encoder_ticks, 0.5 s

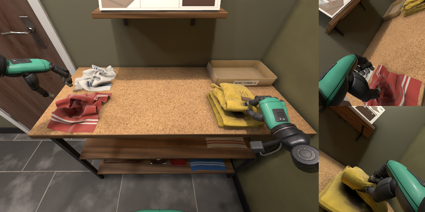R joints 74 96 -104 131 -54 -48 130, 492 -333 895, 77 1 -64, 64 1 77, 0, tips 19 34 124, 21 49 125, 3 46 125, -13 47 122, -28 49 109. L joints 78 90 -66 108 111 -48 -29, 506 342 964, 14 -11 -98, -76 62 -18, 50, tips 15 -14 124, 21 -79 125, 4 -79 125, -13 -80 121, -28 -82 109. Torso joints 209. Base. Head 0 38. Camera 158 0 1256, 68 0 -74, 0 -100 0
2888,3141,867,3537,1438,1507,3526,0,19,34,124,21,49,125,3,46,125,-13,47,122,-28,49,109,2933,3073,1296,3278,3313,1496,1720,50,15,-14,124,21,-79,125,4,-79,125,-13,-80,121,-28,-82,109,209,0,0,2048,2048,2479

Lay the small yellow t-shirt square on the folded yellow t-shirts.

2933,3156,765,3555,1379,1474,3546,0,19,65,109,18,30,116,5,38,120,-13,47,121,-28,49,109,2932,3073,1298,3278,3313,1496,1720,50,15,-14,124,21,-80,125,4,-79,125,-13,-80,121,-27,-82,109,209,0,0,2048,2047,2479
